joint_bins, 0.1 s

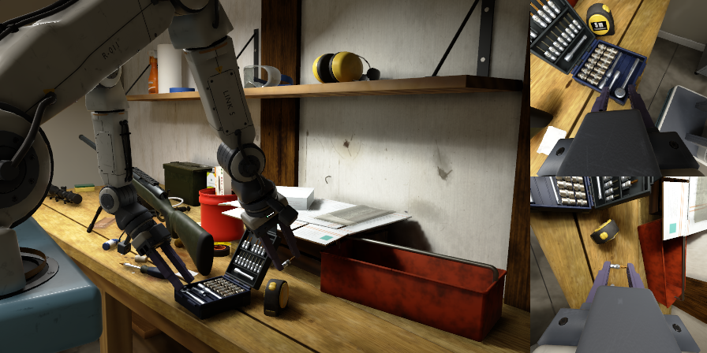R joints -23 44 109 36 -7 -96, 791 12 143, 53 14 -84, 85 -17 50, 30. L joints 32 60 115 -93 -43 7, 680 236 48, 38 -57 -73, -84 -55 -1, 35. Torso joints 879. Camera 260 -639 426, 59 80 -15, 81 -59 1

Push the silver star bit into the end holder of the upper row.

114 133 127 142 107 117 65 128 128 128 128 128 128 112 128
